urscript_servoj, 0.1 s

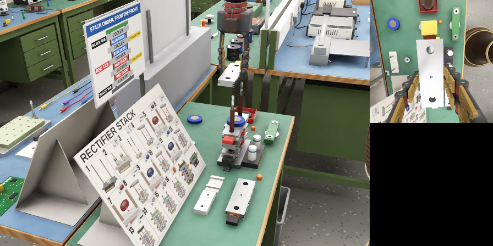R joints 24 19 33 89 -1 37 -95, 552 -235 289, 1 -1 -100, -94 33 -1, 49. Torso joints 426. Camera 665 861 703, 3 -88 -48, -100 -2 -2
servoj([0.4220, 0.3399, 0.5835, 1.5557, -0.0099, 0.6491, -1.6499])
rq_move(160)
set_torso([0.426])

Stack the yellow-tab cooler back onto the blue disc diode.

servoj([0.3967, 0.3168, 0.6062, 1.5968, -0.0038, 0.6188, -1.6303])
rq_move(178)
